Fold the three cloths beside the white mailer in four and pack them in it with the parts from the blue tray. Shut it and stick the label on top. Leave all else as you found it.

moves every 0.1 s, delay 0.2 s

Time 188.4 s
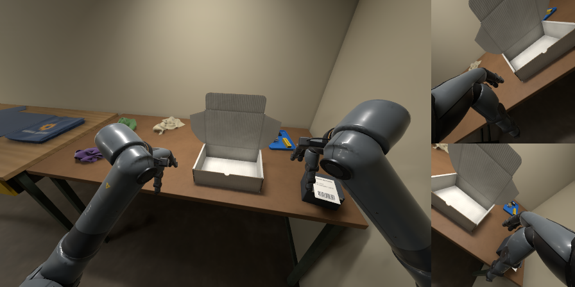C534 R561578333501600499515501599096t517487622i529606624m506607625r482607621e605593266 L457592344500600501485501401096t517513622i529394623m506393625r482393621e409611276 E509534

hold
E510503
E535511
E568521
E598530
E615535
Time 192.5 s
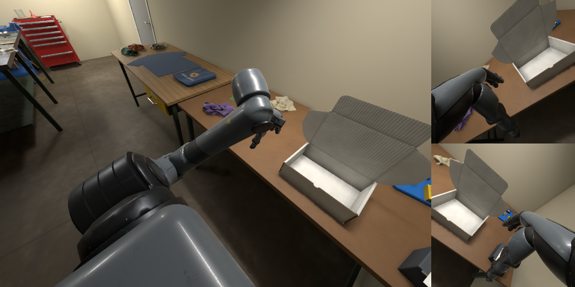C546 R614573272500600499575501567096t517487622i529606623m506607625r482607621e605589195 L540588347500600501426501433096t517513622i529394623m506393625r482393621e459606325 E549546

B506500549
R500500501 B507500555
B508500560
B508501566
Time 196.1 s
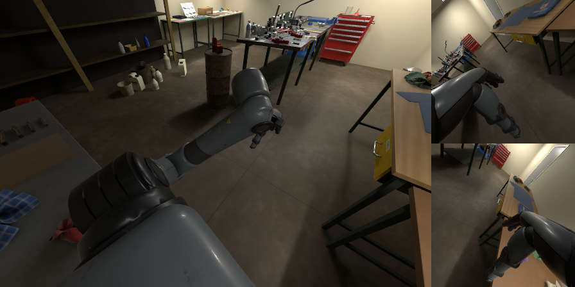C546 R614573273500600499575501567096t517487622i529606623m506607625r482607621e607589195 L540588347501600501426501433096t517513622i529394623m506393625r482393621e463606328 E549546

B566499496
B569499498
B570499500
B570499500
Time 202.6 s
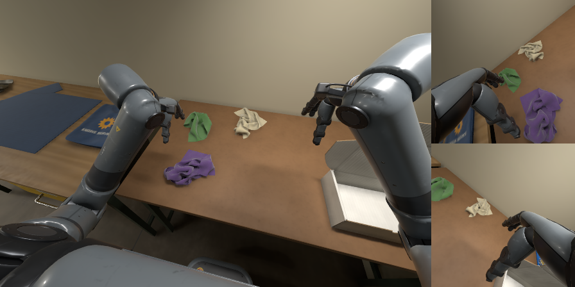C549 R561572336501600499515501599096t517487622i529606623m506607625r482607621e605588269 L457587347500600501485501401096t517513622i529394623m506393625r482393621e409605279 E509549

hold
hold
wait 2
L500505502500498500500t500495501i499505501m500506500r501506500
L501512505500496500500t500489502i499511501m500511500r501511500
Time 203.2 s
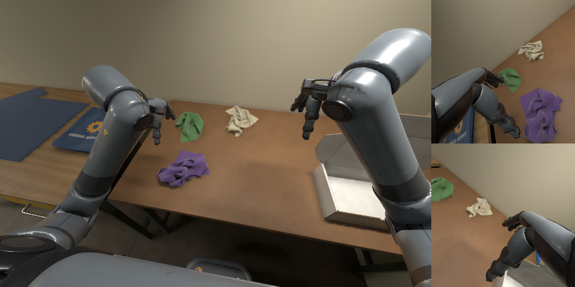C549 R560572337501600499514501599096t517487622i529606623m506607625r482607621e604588270 L456587347500600501486501401096t517513622i529394623m506393625r482393621e409605278 E509549

L502519507500494500500t500489501i499511501m500512500r501512500
L502523509500492500500t500488500i499512500m500512500r501512500
L502525511500490500500t500489500i499512500m500512500r501512500
L503525511500490500500t500488500i499511500m500512500r501512500
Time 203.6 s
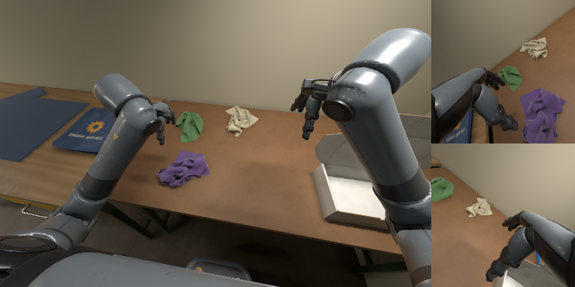C549 R560572337501600499514501599096t517487622i529606623m506607625r482607621e604588270 L456596350500600500497500400072t517498624i528410625m506409625r483409621e409607276 E509549

L503525510500491500500t500486500i499511500m500512500r501512500
L502526510500491500500t500488500i499512500m500512500r501512500
L502526510500491500500t500490500i499510500m500511500r501510500
L502525511501491500500t500498500m500505500r500505500
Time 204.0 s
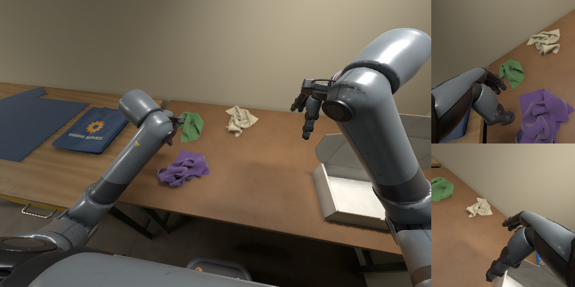C549 R560572337501600499514501599096t517487622i529606623m506607625r482607621e604588270 L457607355500600500511500401041t517483624i526425625m506424625r485424621e410609274 E509549

L502525511501491500500t500498500m500503500r500503500
L503526510500491500500t500501500i500501500r500501500
L503526510500491500500t500496499i500503499m500502499
L503525511500490500500t500498500i500500499m500501500
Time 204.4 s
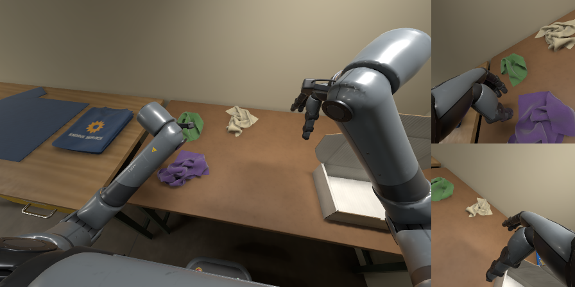C549 R560572337501600499514501599096t517487622i529606623m506607625r482607621e604588270 L458618360500600500524500403035t517480624i526429625m506429625r485429621e413611272 E509549

L502525511500490500500t500497500i500501500
L502525511500491500500t500495499i500502500m500501500
L502525510500491500500t500499500i500499500m500499500
L503524510500491500500m500499500
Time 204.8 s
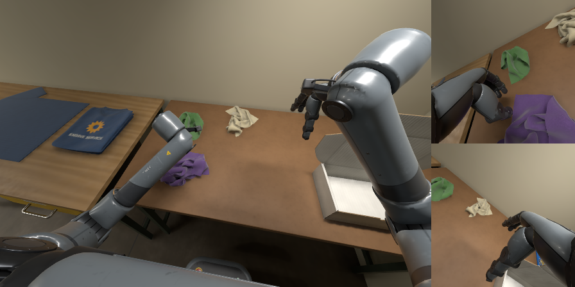C549 R560572337501600499514501599096t517487622i529606623m506607625r482607621e604588270 L459627364500600500536500407030t517477623i526431624m506430624r485429621e417613273 E509549

L502520508501493500500e506501503
L501514505501495500500
L500507503
L501502501500499500500
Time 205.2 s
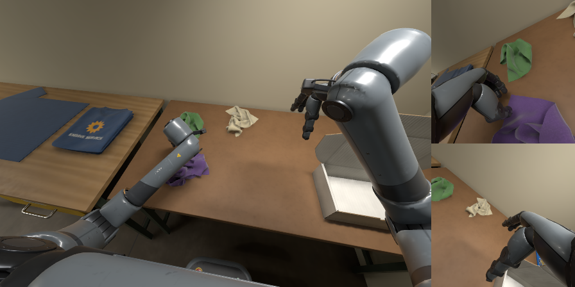C549 R560572337501600499514501599096t517487622i529606623m506607625r482607621e604588270 L460636367500600500546500411031t517477623i526429624m506429624r485429621e420613274 E509549

hold
hold
L498511502
L497522503
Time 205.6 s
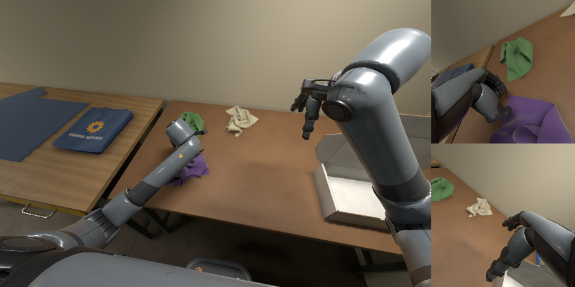C549 R560572337501600499514501599096t517487622i529606623m506607625r482607621e604588270 L460637368500600500547500412032t517477623i526429624m506429624r485429621e421614274 E509549

L497526504
L497523504
L498514502
L499505500
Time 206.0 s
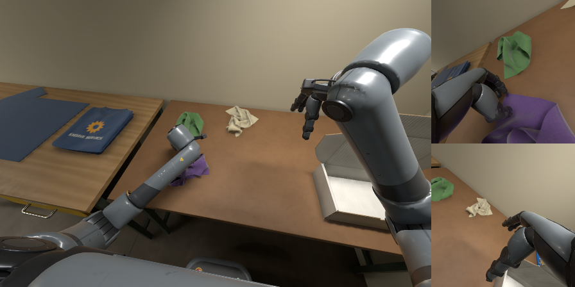C549 R560572337501600499514501599096t517487622i529606623m506607625r482607621e604588270 L459647369500600500547500412032t517477623i526429624m506429624r485429621e421614273 E509549

hold
hold
hold
L500501500
L500503500
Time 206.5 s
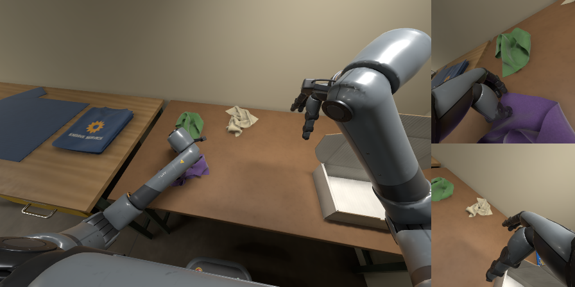C549 R560572337501600499514501599096t517487622i529606623m506607625r482607621e604588270 L459648370500600500547500412032t517477623i526429624m506429624r485429621e421615272 E509549

L500504500
L500504500
L500504500
L500505500
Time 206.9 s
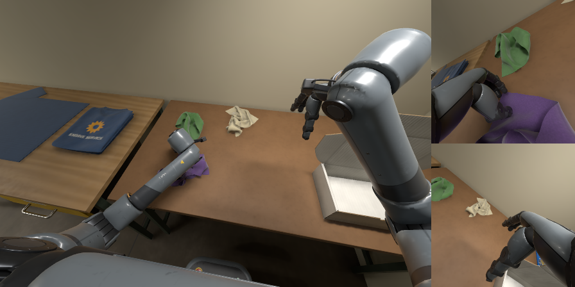C549 R560572337501600499514501599096t517487622i529606623m506607625r482607621e604588270 L459649370500600500547500412032t517477623i526429624m506429624r485429621e421615272 E509549

L500505500
L500505499
L500500500t500501500
Li500500501
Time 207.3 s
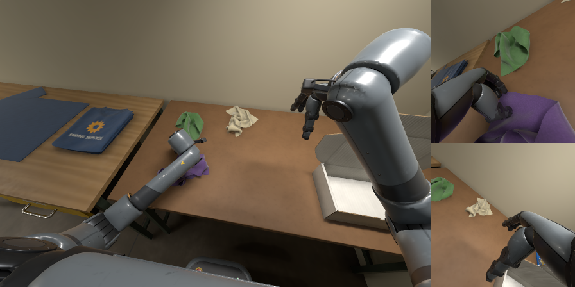C549 R560572337501600499514501599096t517487622i529606623m506607625r482607621e604588271 L459650370500600500547501412031t517477623i526429624m506429624r485429621e421615272 E509549

hold
hold
hold
hold
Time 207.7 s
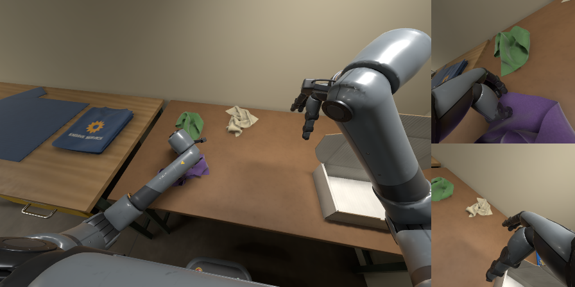C549 R560572337501600499514501599096t517487622i529606623m506607625r482607621e604588270 L459650370500600500547500412032t517478623i526429625m506429624r485429621e421615272 E509549

Lt500495500i499506500m500505500r500505500
hold
Li499507499m500505500r500505500
Lt500496500i499507499m500505500r500505500
L500501499m500505500r500505500
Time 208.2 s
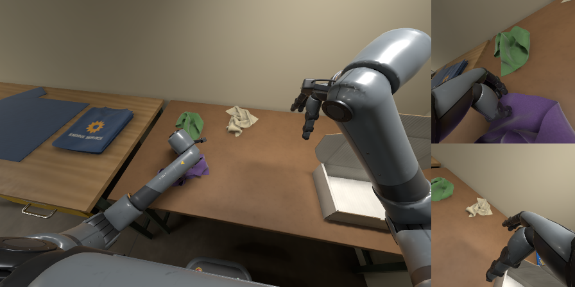C549 R560572337501600499514501599096t517487622i529606623m506607625r482607621e604588270 L459650370500600500547500412024t517474623i525434625m506433624r486433621e421615272 E509549

L500502499t500497500i500504500m500505500r500505500
L500502500t500496500i500504500m500505500r500505500
Lt500496500m500505500r500505500
L500503500t500495500i500504500m500505500r500506500
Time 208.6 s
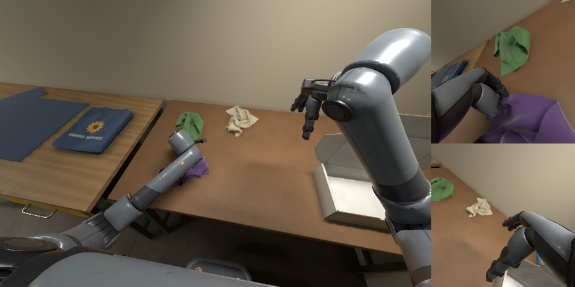C549 R560572337501600499514501599096t517487622i529606623m506607625r482607621e604588270 L459650370500600500547500412014t517471624i525440624m506439624r486439621e421615272 E509549

Lt500495500i500504500m500505500r500506500
Lt500495500i500504500m500505500r501506500
Lt500495500i500504500m500505500r501506500
Lt500494500i500504500m500505500r501506500
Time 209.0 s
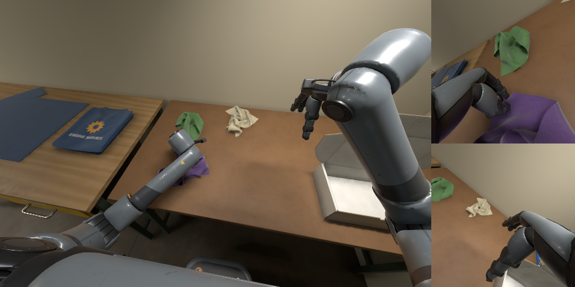C549 R560572337501600499514501599096t517487622i529606623m506607625r482607621e604588271 L459650370500600500547500412004t517466624i524445624m506445624r487446621e421615272 E509549

Lt500494500i500505500m500505500
Lt500498499i500506499
Lt501486496i499508498m500505498
L500503500t503474490i499514494m500508496
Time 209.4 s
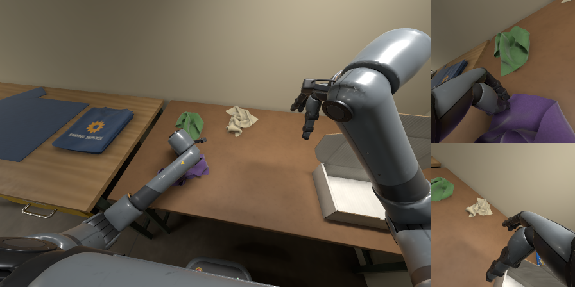C549 R560572337501600499514501599096t517487622i529606623m506607625r482607621e604588271 L459650370500600500547500412000t517465625i524448625m506450626r487453621e421615272 E509549

Lt504465485i499517492m500510495
hold
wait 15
L499499500500503499500
L497494501500506499500
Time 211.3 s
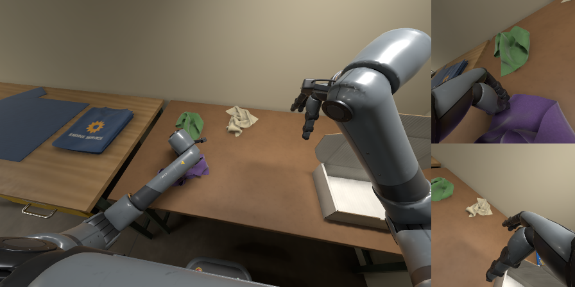C549 R560572337501600499514501599096t517487622i529606623m506607625r482607621e604588271 L459650370500600500547500412000t517464625i524449625m506450625r487453621e421615272 E509549

L495487502500509500500
L495481502500511500500m500511494
L495480502500512500500
L495480502500512499500
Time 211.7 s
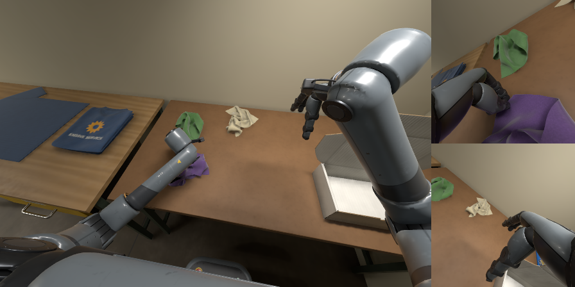C549 R560572337501600499514501599096t517487622i529606623m506607625r482607621e604588270 L457646370500600500538500407000t517464625i524449625m506449626r487453621e417613272 E509549

L496483502500510499500
L497488502500507500500
L499494501
L500498500500501500500
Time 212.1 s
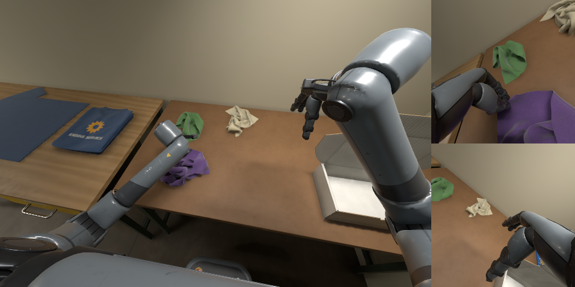C549 R560572337501600499514501599096t517487622i529606623m506607625r482607621e604588270 L456639371501600500523500403000t517464625i524449625m506449626r487453621e413611272 E509549

hold
hold
hold
hold
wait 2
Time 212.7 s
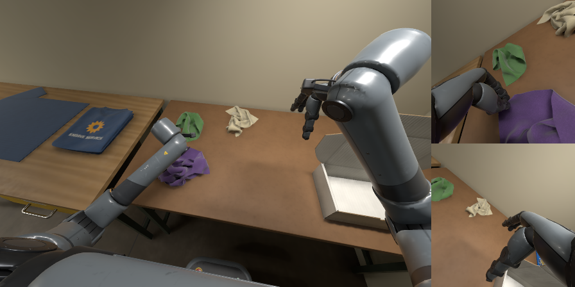C549 R560572337501600499514501599096t517487622i529606623m506607625r482607621e604588270 L455638371500600500521500402000t517464625i524449625m506449626r487453621e413611272 E509549

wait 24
L500491499501501500500
L501481499502502500500
L502470498504504501500
L504463498505505501500
L506461497505505500500e493493507
